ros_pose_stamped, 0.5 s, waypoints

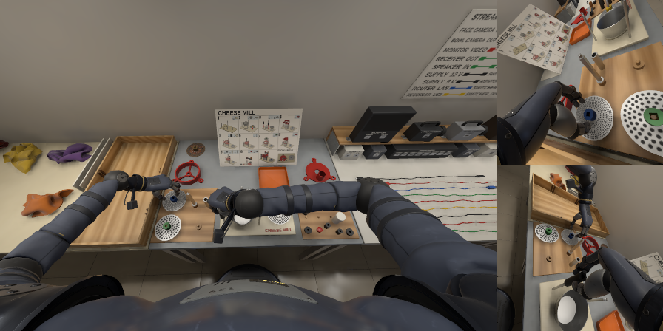R 345 98 1035, 2 3 -100, 57 82 4, 11, tips 14 33 124, 24 58 125, 6 60 125, -10 43 56, -22 41 51. L 462 353 922, 0 0 -100, -51 86 0, 40, tips 15 -20 125, 24 -74 125, 7 -74 126, -10 -41 66, -22 -39 59. Base. Head 0 54. Camera 124 1 1624, 58 0 -81, 0 -100 0
right_pose: {position: {x: 0.3449, y: 0.0984, z: 1.0346}, orientation: {x: 0.299, y: 0.954, z: 0.018, w: 0.004}}
right_gripper: {position: 0.0113}
right_thumb: {thumb_x: 0.0143, thumb_y: 0.0331, thumb_z: 0.1244}
right_index: {index_x: 0.0240, index_y: 0.0582, index_z: 0.1255}
right_middle: {middle_x: 0.0060, middle_y: 0.0604, middle_z: 0.1251}
right_ring: {ring_x: -0.0101, ring_y: 0.0432, ring_z: 0.0556}
right_little: {little_x: -0.0219, little_y: 0.0414, little_z: 0.0511}
left_pose: {position: {x: 0.4624, y: 0.3525, z: 0.9222}, orientation: {x: 0.264, y: -0.965, z: -0.001, w: 0.001}}
left_gripper: {position: 0.0398}
left_thumb: {thumb_x: 0.0148, thumb_y: -0.0195, thumb_z: 0.1246}
left_index: {index_x: 0.0238, index_y: -0.0745, index_z: 0.1254}
left_middle: {middle_x: 0.0067, middle_y: -0.0741, middle_z: 0.1256}
left_ring: {ring_x: -0.0099, ring_y: -0.0407, ring_z: 0.0658}
left_little: {little_x: -0.0217, little_y: -0.0394, little_z: 0.0594}
base: {forward: 0.0000, left: 0.0000, turn_left: 0.000}
head: {pan: 0.000, tilt: 0.948}

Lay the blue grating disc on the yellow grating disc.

right_pose: {position: {x: 0.3451, y: 0.0984, z: 0.9979}, orientation: {x: 0.299, y: 0.954, z: 0.018, w: 0.004}}
right_gripper: {position: 0.0000}
right_thumb: {thumb_x: 0.0154, thumb_y: 0.0472, thumb_z: 0.1202}
right_index: {index_x: 0.0222, index_y: 0.0509, index_z: 0.1225}
right_middle: {middle_x: 0.0056, middle_y: 0.0538, middle_z: 0.1225}
right_ring: {ring_x: -0.0102, ring_y: 0.0435, ring_z: 0.0554}
right_little: {little_x: -0.0215, little_y: 0.0414, little_z: 0.0511}
left_pose: {position: {x: 0.4612, y: 0.3489, z: 0.9028}, orientation: {x: 0.264, y: -0.965, z: -0.001, w: 0.001}}
left_thumb: {thumb_x: 0.0149, thumb_y: -0.0198, thumb_z: 0.1246}
left_index: {index_x: 0.0238, index_y: -0.0740, index_z: 0.1253}
left_middle: {middle_x: 0.0068, middle_y: -0.0737, middle_z: 0.1256}
left_ring: {ring_x: -0.0099, ring_y: -0.0406, ring_z: 0.0656}
left_little: {little_x: -0.0213, little_y: -0.0393, little_z: 0.0588}
base: {forward: -0.0001, left: 0.0000, turn_left: 0.000}
